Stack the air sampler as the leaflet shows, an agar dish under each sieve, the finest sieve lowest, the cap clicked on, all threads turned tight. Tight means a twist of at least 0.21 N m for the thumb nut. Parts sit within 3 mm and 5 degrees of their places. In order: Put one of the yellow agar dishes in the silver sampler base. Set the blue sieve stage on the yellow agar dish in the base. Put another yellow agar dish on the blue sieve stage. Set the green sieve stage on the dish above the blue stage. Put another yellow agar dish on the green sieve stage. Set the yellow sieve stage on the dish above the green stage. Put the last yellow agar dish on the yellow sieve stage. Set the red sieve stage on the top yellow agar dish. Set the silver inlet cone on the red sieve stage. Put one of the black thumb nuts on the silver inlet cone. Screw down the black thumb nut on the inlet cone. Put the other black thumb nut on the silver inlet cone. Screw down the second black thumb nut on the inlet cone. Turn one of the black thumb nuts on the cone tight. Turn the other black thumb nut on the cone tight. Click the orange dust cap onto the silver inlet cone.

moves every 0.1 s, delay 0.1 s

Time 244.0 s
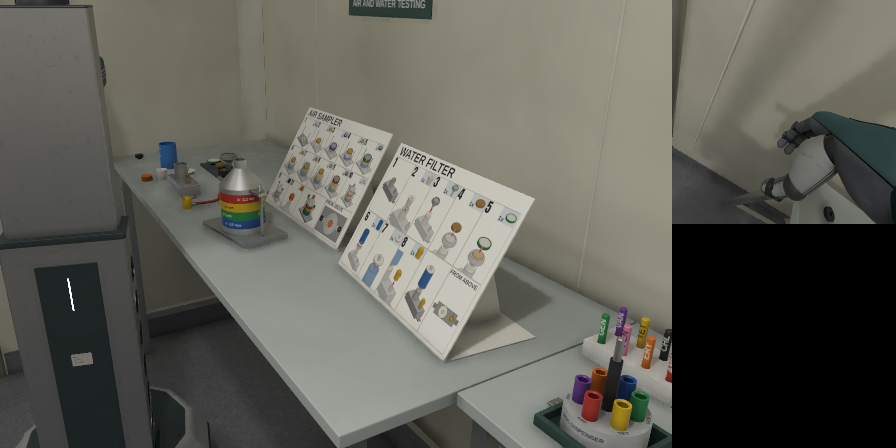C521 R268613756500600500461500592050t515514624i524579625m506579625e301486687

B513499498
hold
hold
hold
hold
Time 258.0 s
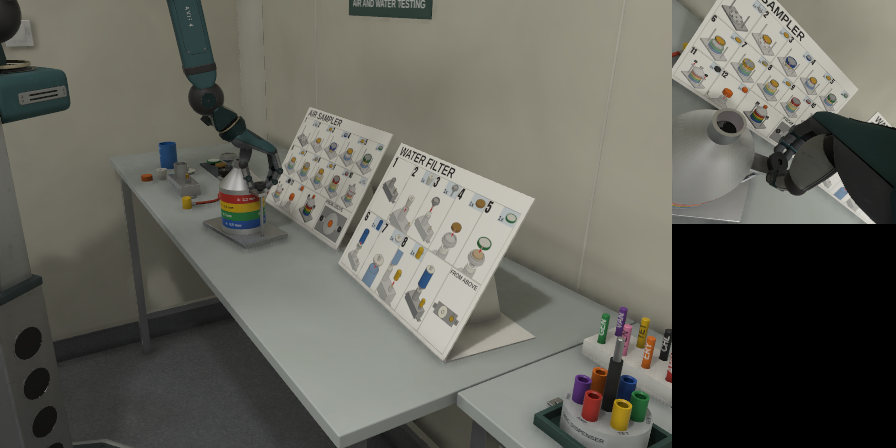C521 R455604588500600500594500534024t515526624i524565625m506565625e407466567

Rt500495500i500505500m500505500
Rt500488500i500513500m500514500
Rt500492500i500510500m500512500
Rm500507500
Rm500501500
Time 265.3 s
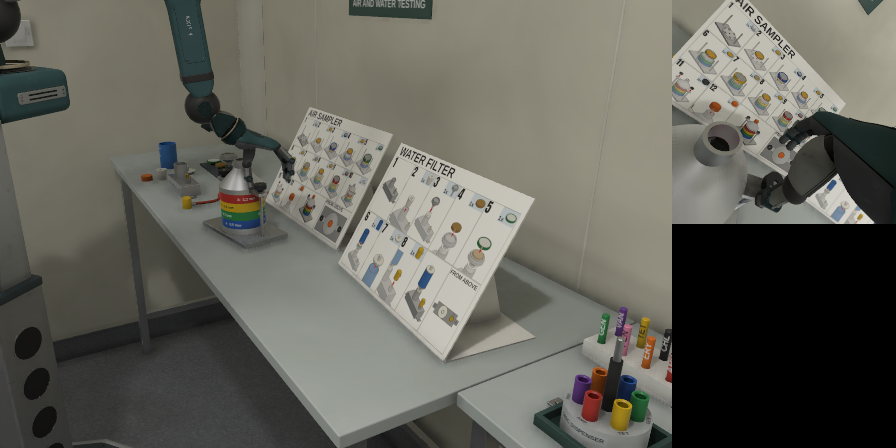C521 R460603593516599506592483535073t517500624i524588625m506588625e409470569

R514500506t501509501
R516500501t498510501
R515500495500502500500t495510501
R512500490500502500500t491508500
R506500486500502499500t489504500
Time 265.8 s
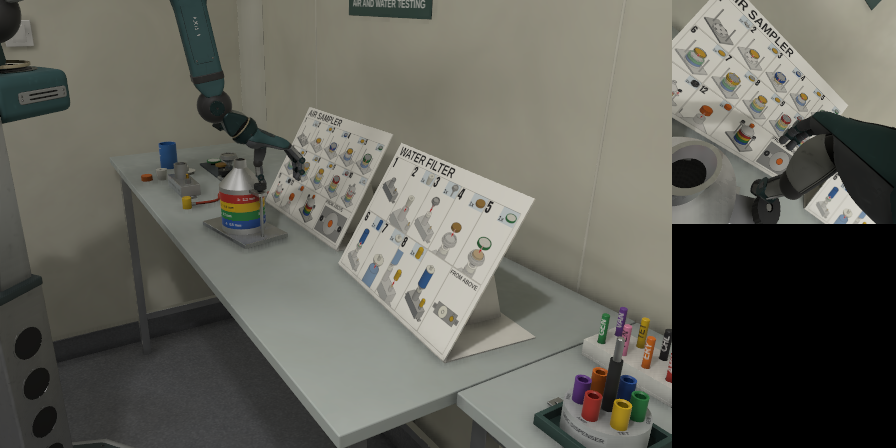C521 R467603593516599506593483533061t523512625i524588625m506588625e410472568

R500500485500502500500t488499499
R493501487500502500500t490494499
R489501490t493492499
R487501495t498490500
R486500499500499500500t501492500
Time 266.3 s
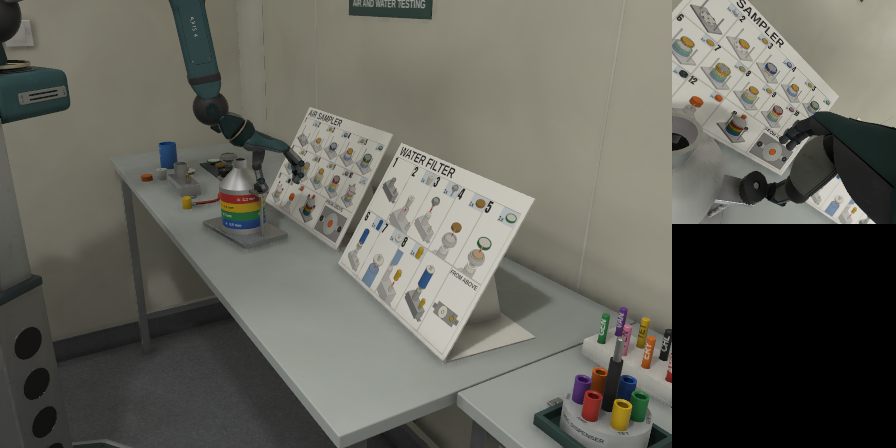C521 R464603587517598505594483530064t509509624i524588625m506588625e410471566

R488500506500498500500t503494500
R490500510500497500500t504496500
R495500513500497500500t505498500
R500500514500497500500t506500501
R505500513t506502501
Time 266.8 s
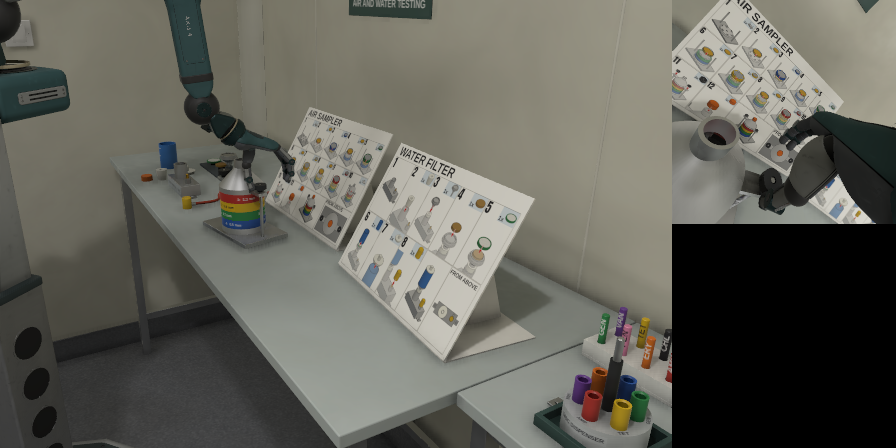C521 R460603592516598506592483535073t512500624i524588625m506588625e409470569

R510500511500499500500t506505501
R514500507t504508501
R516500501500501500500t501510501
R515500495500502500500t497512501
R513500490500503499500t493512500
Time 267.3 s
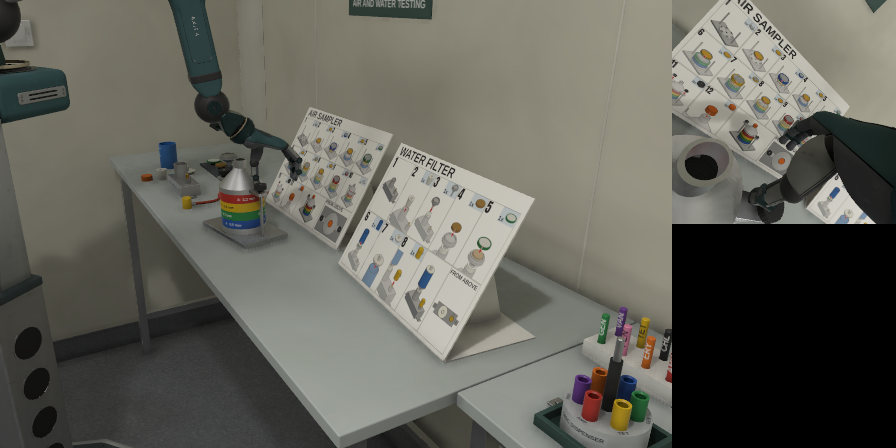C521 R466603594516599506593483534071t527502624i524588625m506588625e409472569

R507500486500503499500t491509500
R501501485t487504500
R494501487499501500500t486497500
R488501490t488493500
R485501495t492491500
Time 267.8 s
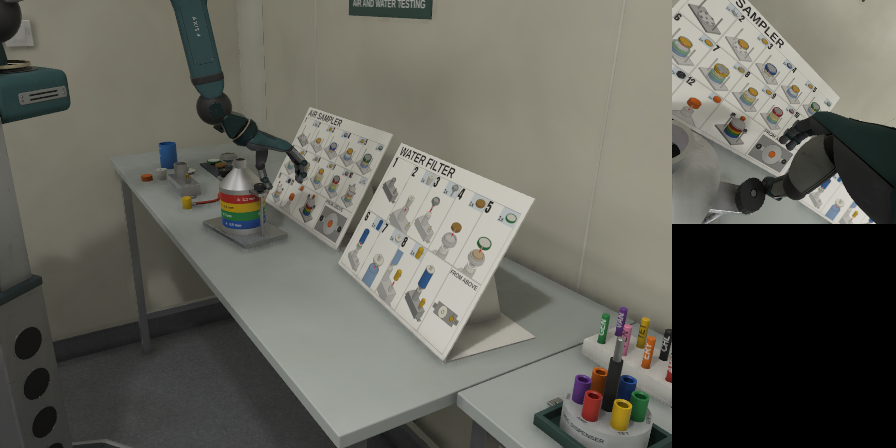C521 R466603587517598505594483530059t511514624i524588625m506588625e410471566

R486501499t497491499
R488501505500498500500t501492500
R490501510500497500500t503494500
R495500513500497500500t504496500
R499499514500498500500t506499500
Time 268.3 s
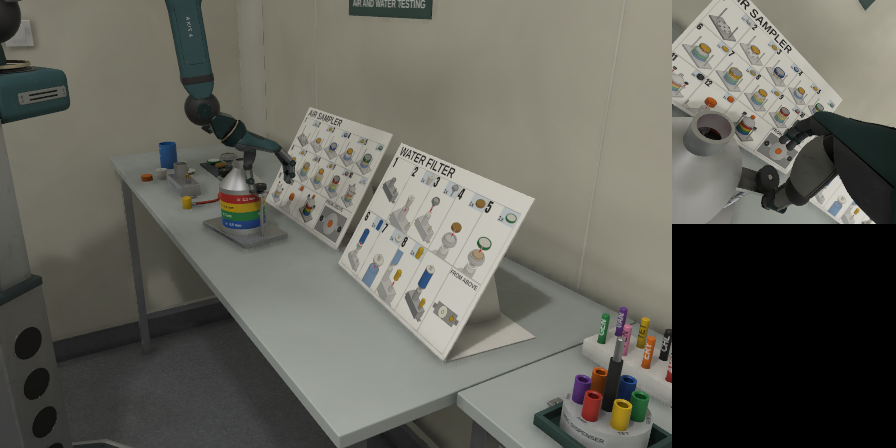C521 R460604590516598505592483534072t509501624i524588625m506588625e409471568

R505499513500498500500t506502501
R510500512t507504501
R514500507t505507501
R516500501t502510501
R515500495500502500500t498512500
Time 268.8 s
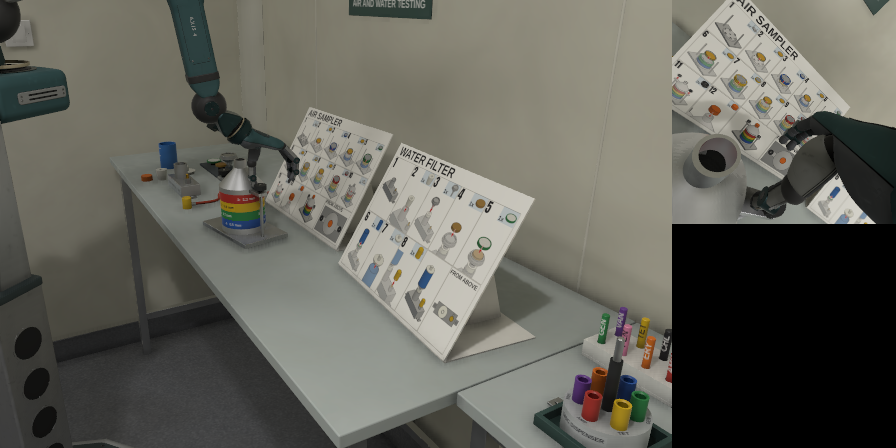C521 R464604595516599506592483535075t523497624i524588625m506588625e409472570

R513500490501503499500t493513500
R507500486500503499500t491510500
R502500485499502500500t487506501
R494501487499501500500t486497500
R488501490500501500500t487493500
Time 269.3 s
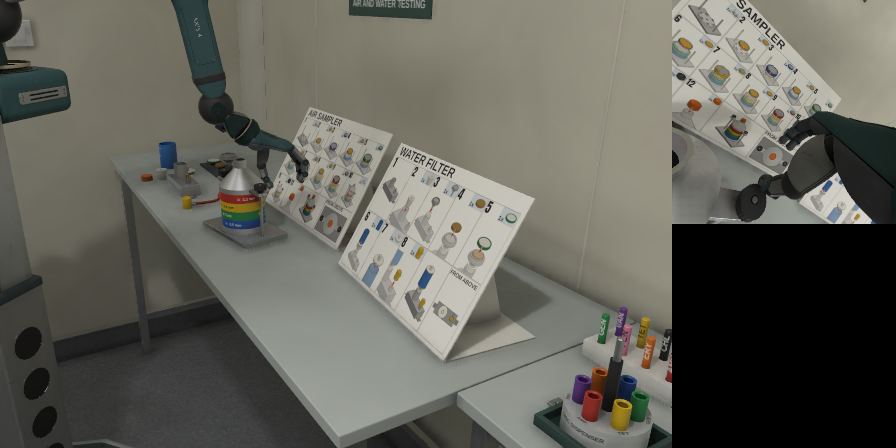C521 R467603588517598505594482530056t517516624i524588625m506588625e410471566

R484501493t491491500
R482501496t496489500
R483500503500498500500t500492500
R484500508499497500500t505497500
R489501507t507499500
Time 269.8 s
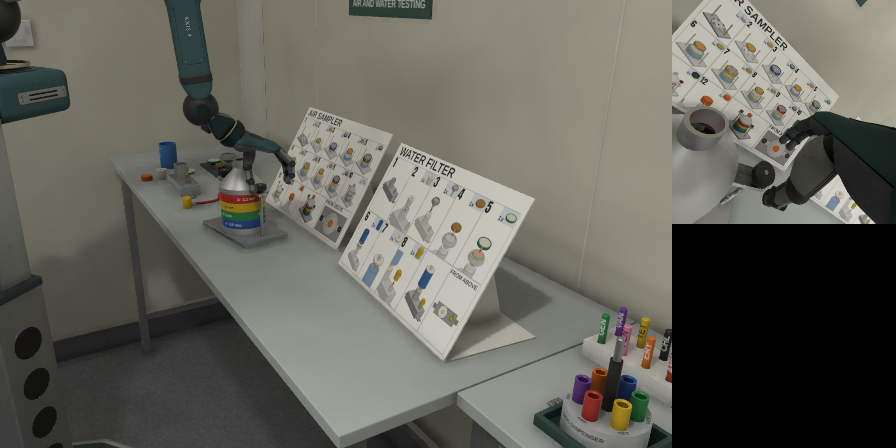C521 R459603588517598506593483532068t510505624i524588625m506588625e409470567

R496500503500499500500
hold
R500500500
hold
hold
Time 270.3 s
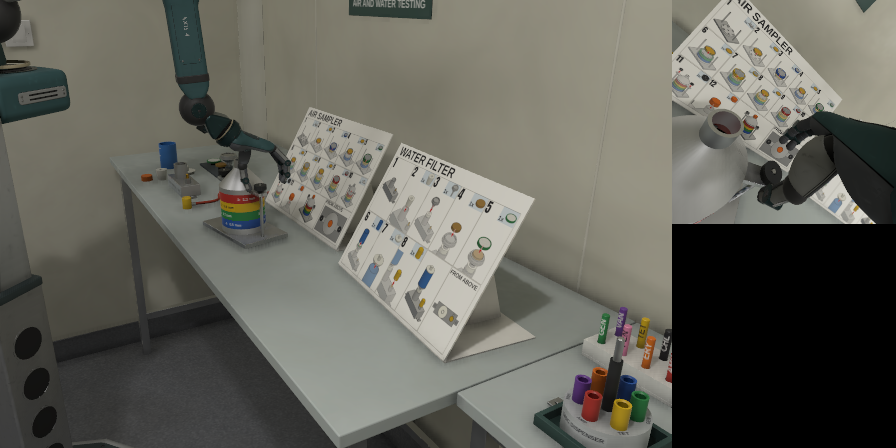C521 R458604589516598506593483533068t515505624i524588625m506588625e409470568

hold
hold
R503500509500498500500
R506500517500497500500
R510500516
R514500510t500501500
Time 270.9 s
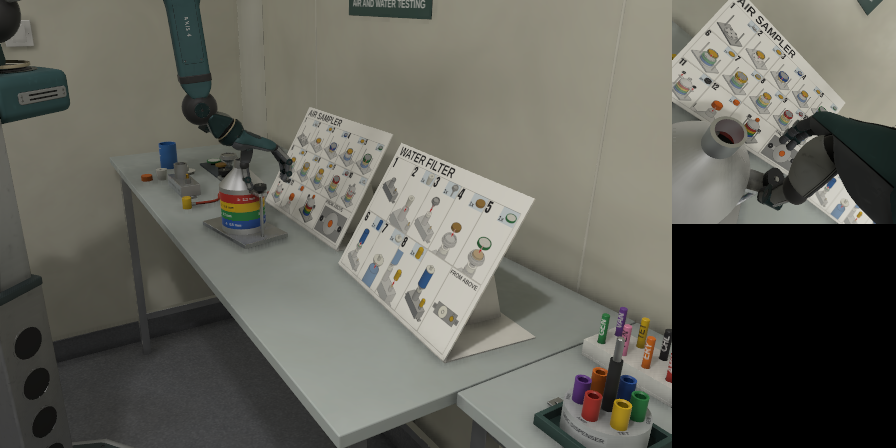C521 R459604593516599506592483535069t515503624i524588625m506588625e409471570

R516499504t500504501
R517499500
R515500495500502500500t494508501
R513500490500502500500t490510500
R509500485500503499500t489509500
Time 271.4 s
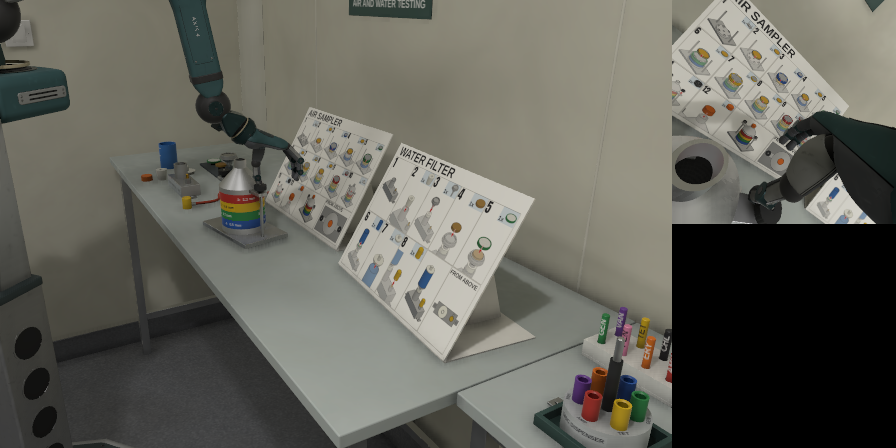C521 R466604593516599506593483533071t529502624i524588625m506588625e410472568

R506500482500503499500t483506500
R496500481499502500500t483498500
R489500484499501500500t490496499
R482500491t499495500
R479500499500499500500t505496500
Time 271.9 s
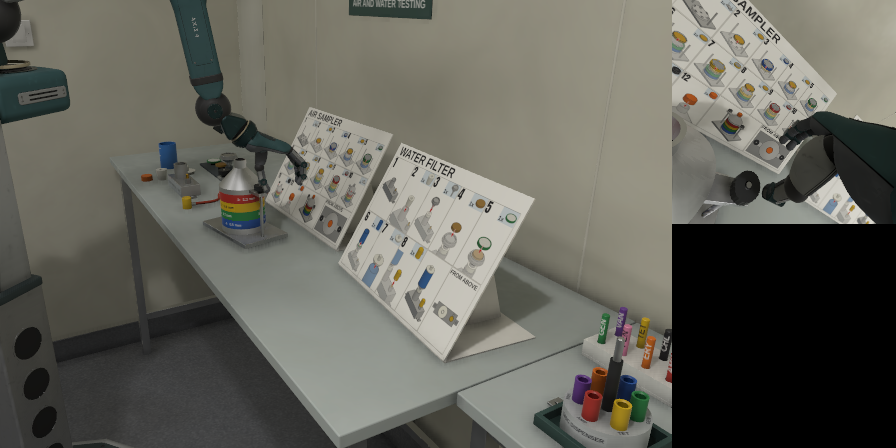C521 R466604584517599505594483528064t509509624i524588625m506588625e411471564

R480500508500497500500
R483500513500496500500
R490500510500497500500t501499500
R497500505
hold
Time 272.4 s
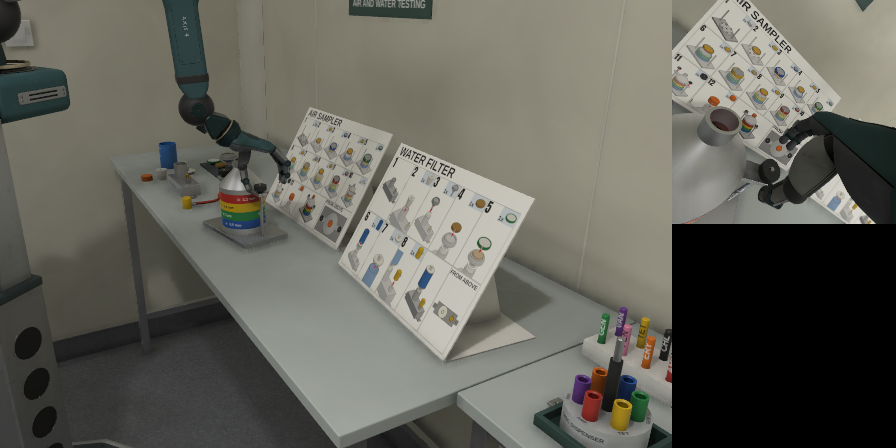C521 R457603588517598505593482533067t515506624i524588625m506588625e409470567

hold
hold
hold
hold
hold
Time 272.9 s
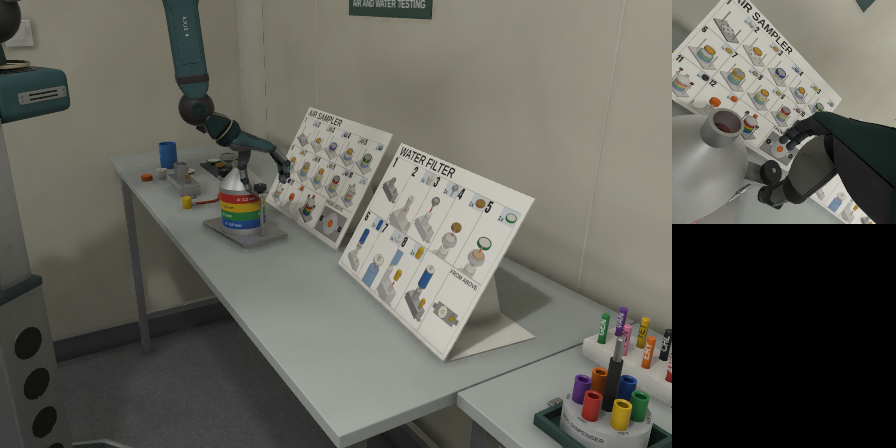C521 R457604588516598506593483533067t515506624i524588625m506588625e409470567

R498501500495495500500t500501500i500499500m500499500
R496503500490490501500m501500500
R495503501488488501500t501507500i500497500m500497500
R495503501488487500500t500505500i500495500m500495500
R496502501489487499500t501511500i500494500m500494499
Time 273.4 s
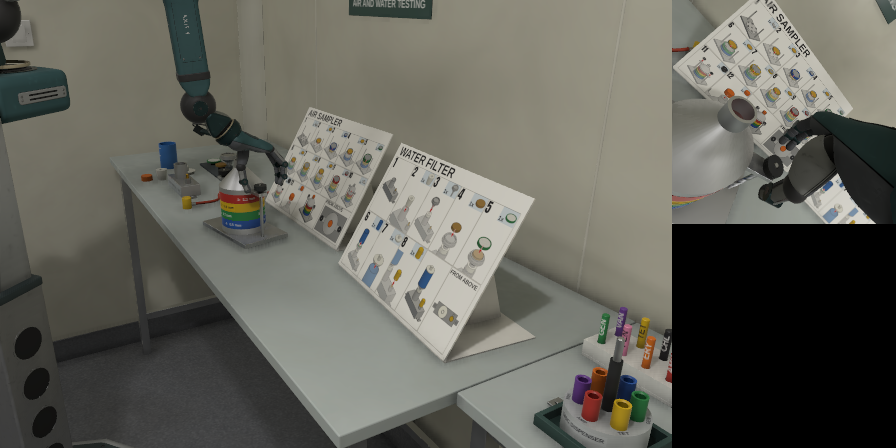C521 R456605588516598492586490550060t515510624i524585625m506585625e408469568

R496502501489487498500t500503500m500496500
R496502501490487497500t500506500i500497500m500497500
R496502501490487497500t500514498i500492499m500492499
R496502501490487496500t500501500i500499500m500499500
R497502501491487495500t500509499i500494500m500494500
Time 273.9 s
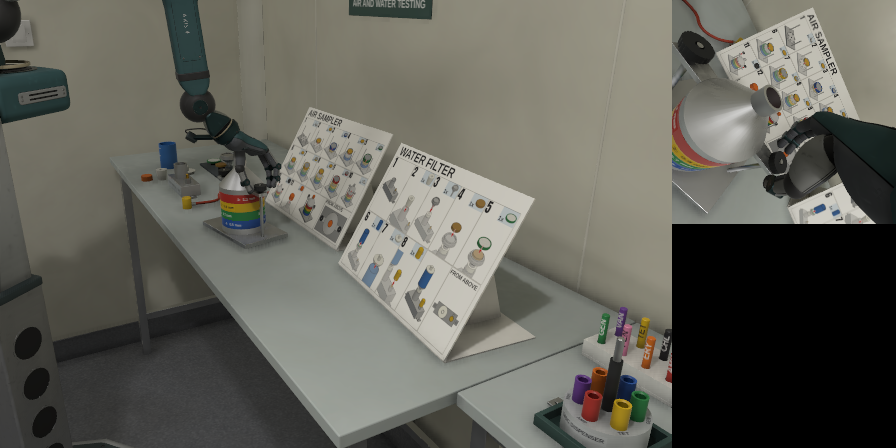C521 R454606588525594478571497570039t515523624i524577625m506577624e408469570

R497502501491487494500t500498501
R497501500492488493500t500502500
R498500500495493495500t500502500i500496500m500496500
Rt500503500i500496500m500496500
Ri500496500m500496500
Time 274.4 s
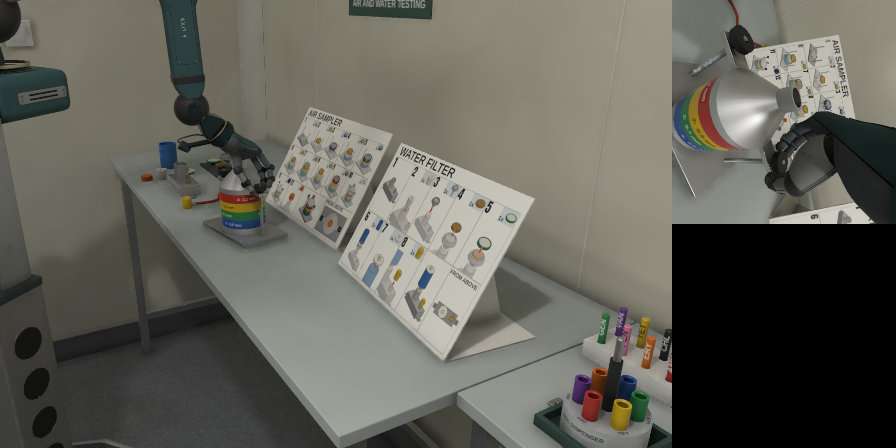C521 R453606588537589473559500581031t515525624i524571625m506571625e408470572

Rt500503500i500496500m500496500
Ri500496500m500496500
R500500500t500503500i500501500m500501500
Rt500503500
Rt500507499i499495499m500495499
Rt502520493i499487497m499488496
Rt503531487i498482495m499483494
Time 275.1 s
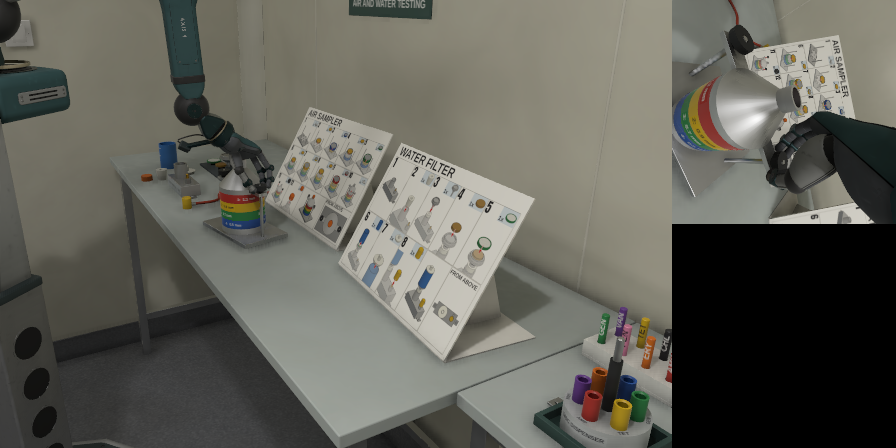C521 R453606588537589473559500581024t515529624i524568625m506568625e408470572

Rt504532486i498483494m499484493
Rt504532486i497483494m500483493
Ri497482494
R500500500500501501500
R501499500504507506500
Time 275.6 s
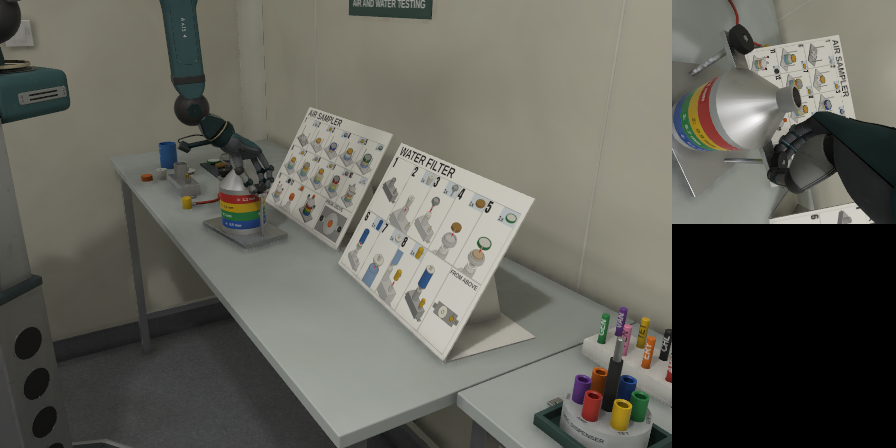C521 R453606588537589473559500581021t515530624i524566625m506567625e408470572

R502499499509515510500
R503499499512519512500
R503499499513521512500
R503499498514522511500
R502499498514523509500
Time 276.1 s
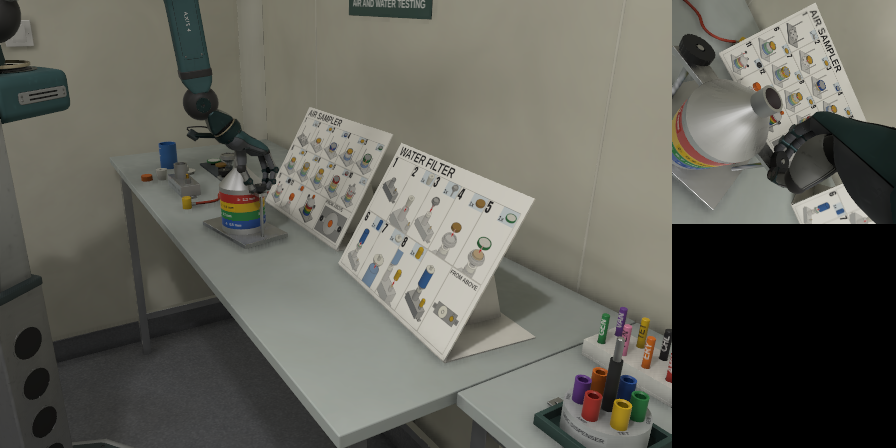C521 R454606588512598483580500559021t515530624i524566625m507566624e407468569

R502499497515524508500
R501500497516525507500
R501500497517525505500
R500500497517524504500
R500500497517523502500
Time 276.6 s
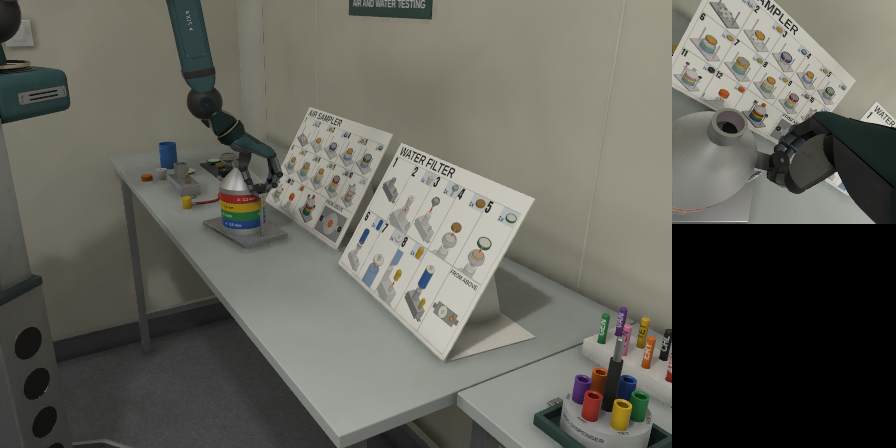C521 R454606588498599511598500519021t516530624i524565625m506566624e409468566

R499500497516521501500
R499500498510513500500t503533485m499485495
R500500499504505500500
hold
hold
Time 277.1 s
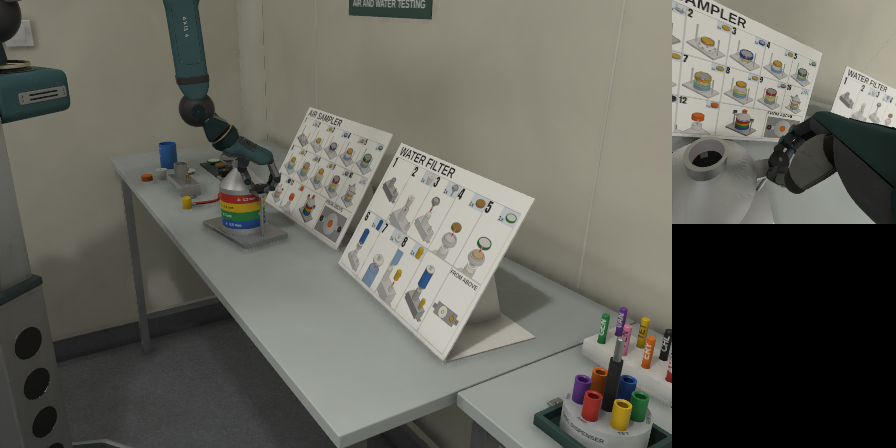C521 R454606587502596529600500494021t516530624i524565625m506565624e410470565

Rt502525490i498487496m500489497
Rt500509498i499496499m500496499
Rt500499500i500501500m500501500
Rt500497500i500503500m500503500
R499500500t500496499i500505500m500505500
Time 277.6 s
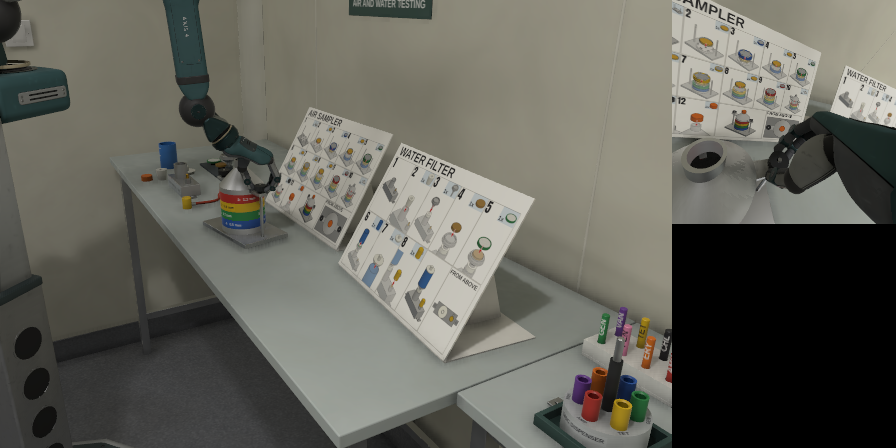C521 R454606587502596529600500494025t517527624i524567625m506567624e410470565

Rt499493500i499507500m500508501
Ri499504500m500505501
Rt499497500m500501501
hold
Rt499500500m500499500
hold
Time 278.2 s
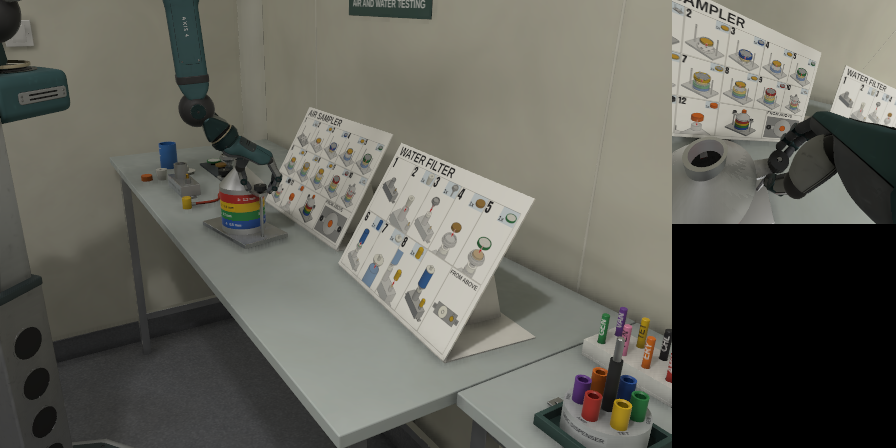C521 R454606587502596529600500494037t515521624i523573625m506572625e410470565

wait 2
R500500503485481499500
R500499505472462496500
R499499506467454491500
R497500506469453486500
R496501504471455481500
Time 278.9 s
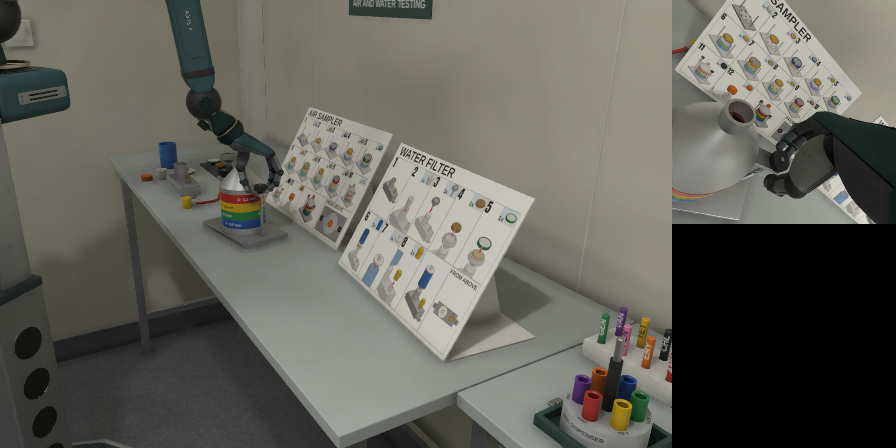C521 R454606588510599487585498553037t515521624i523573625m506572625e408468569

R494502503475461479500t500505500i500495500m501496500
R496501502485476486500
Ri500495500m500496500
R500500500499499499500t500504500i500495500m500501500
Ri501500500
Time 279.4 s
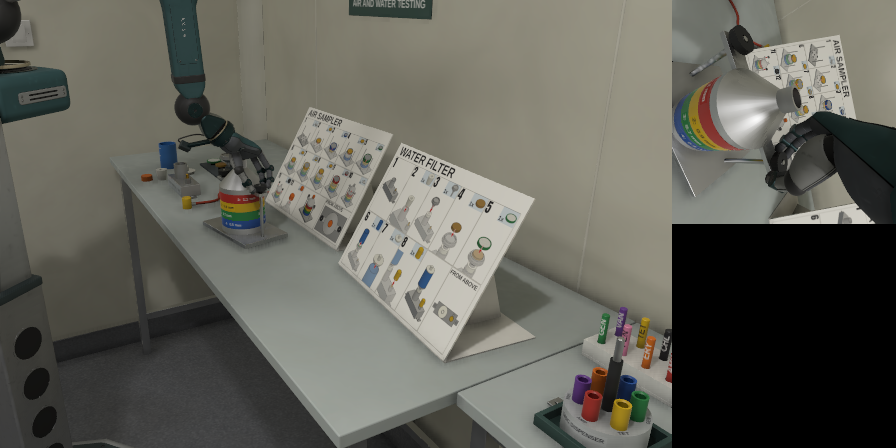C521 R454606588537589473559500581028t515526624i524568626m506569625e408470572

Rt500504500i500501500
Rt500504500
Rt500504499i499496499m500497499
Rt502517495i499488497m499491497
Rt503529489i498482495m499485495
Rt504533486i498481494m499485494
Rt504533485i497481494m500485494
R500500500501501501500t504533485
R501499500505507505500
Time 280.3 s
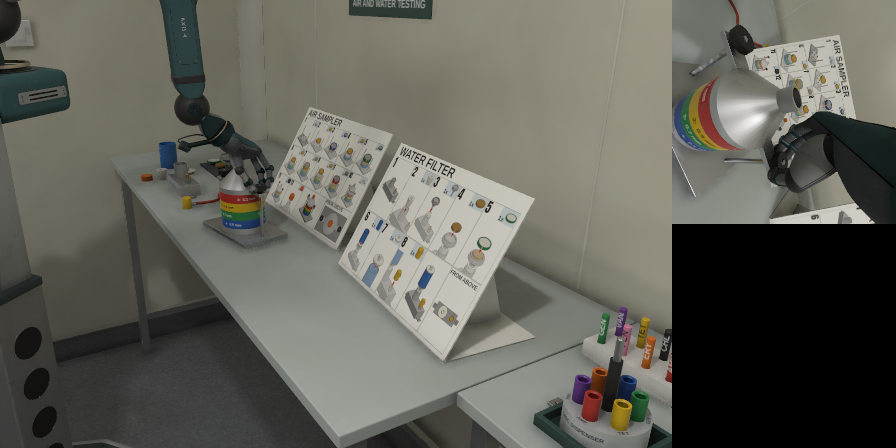C521 R453606588536589473559500581021t515530624i524566625m506567624e408470572

R503499499509514510500m499485494
R503499499511519512500
R503498498513521512500
R504499498514523511500
R503499498514523510500
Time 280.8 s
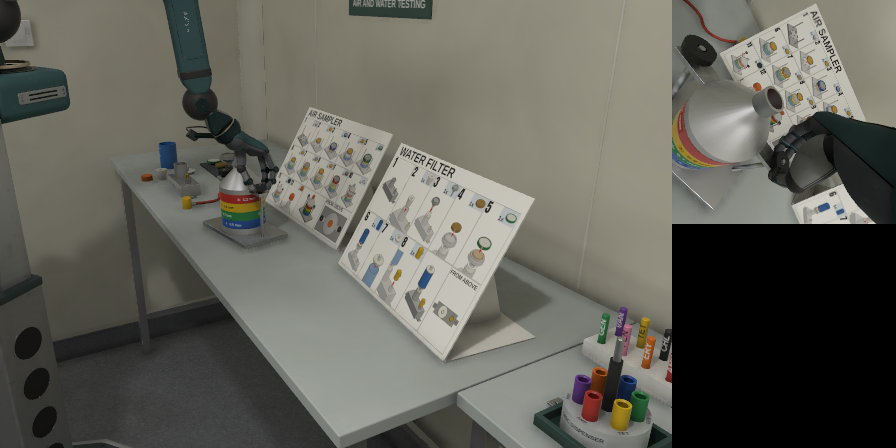C521 R454606588513598483580500560021t514531624i524566625m506567624e407468569

R502499497515524508500
R502500496516525506500
R502500496517525505500
R501500496517524504500
R500500496517523502500
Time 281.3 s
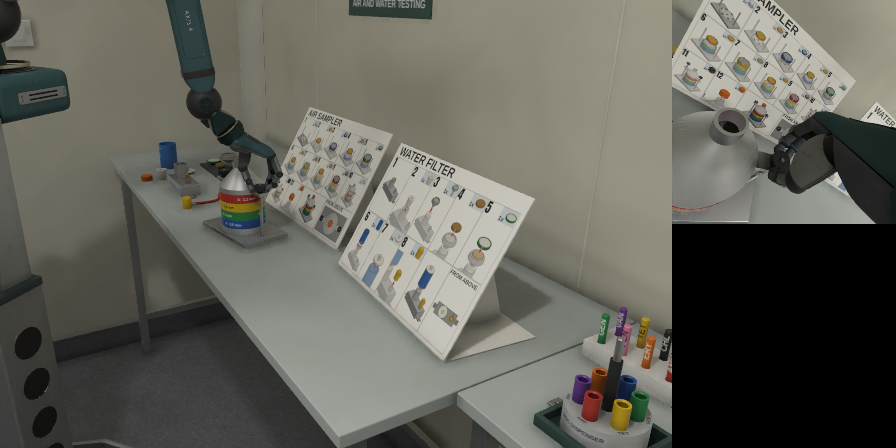C521 R454606588498599511598500519020t514531624i524566625m506567624e409469566

R500500496516521501500
R500500497510513500500
R500500498504505500500
hold
Rt505533485m500487496
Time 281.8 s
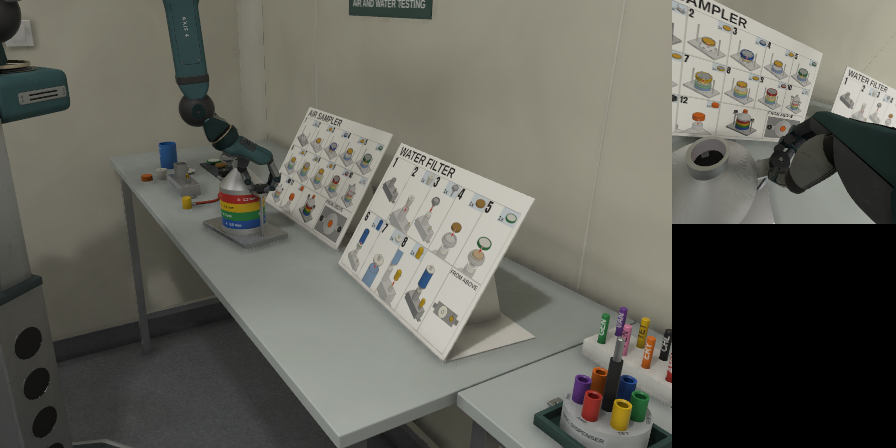C521 R454606587502596529600500494020t515531624i524566626m506566623e410470566

Rt503526490i498486495m500490497
Rt501509498i499495499m500496500
Rt500499500i500501500m500501500
Rt499497500i500503500m500503500
Rt499496500i500505500m500505500
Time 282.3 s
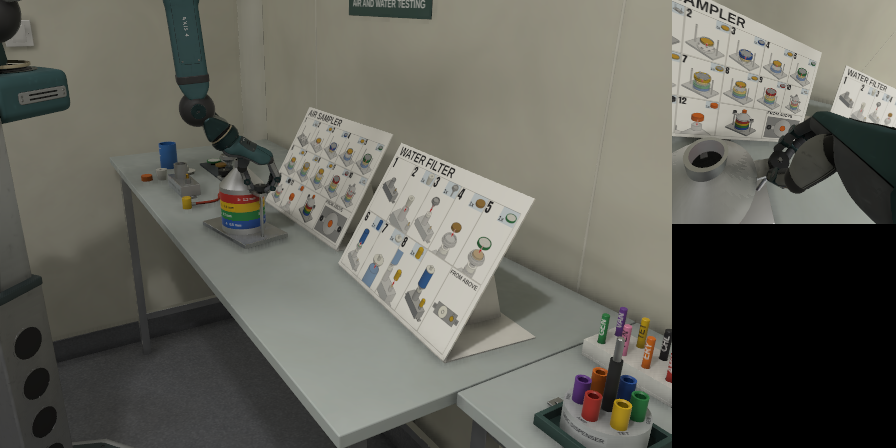C521 R454606587502596529600500494025t515527624i525568626m506568624e410470565

Rt500492500i499506500m500508501
Rm500504501
Rt500496500i500502500m500500501
hold
Rt500501500i500499499
hold
